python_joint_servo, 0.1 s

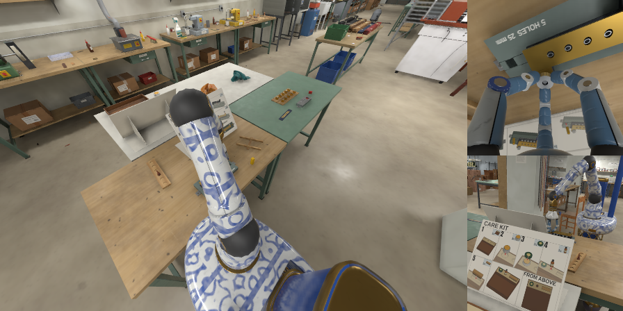R joints 14 35 -26 111 24 39 -94, 420 -246 73, 1 0 -100, 78 63 1, 18, tips 0 -17 146, 14 9 146, -15 8 146. Torso joints 589. Base. Camera -7 93 760, 44 -48 -76, -74 -68 0
arm.servo_j([0.241, 0.618, -0.451, 1.936, 0.425, 0.676, -1.632])
arm.gripper.move(0.018)
arm.move_thumb(0.000, -0.017, 0.146)
arm.move_index(0.014, 0.009, 0.146)
arm.move_middle(-0.015, 0.008, 0.146)
torso.move(0.589)
base.move(0.000, 0.000, 0.000)

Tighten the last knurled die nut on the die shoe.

arm.servo_j([0.155, 0.646, -0.562, 1.934, 0.522, 0.707, -1.230])
arm.gripper.move(0.003)
arm.move_thumb(0.000, -0.002, 0.139)
arm.move_index(-0.005, -0.002, 0.135)
arm.move_middle(0.002, -0.002, 0.136)
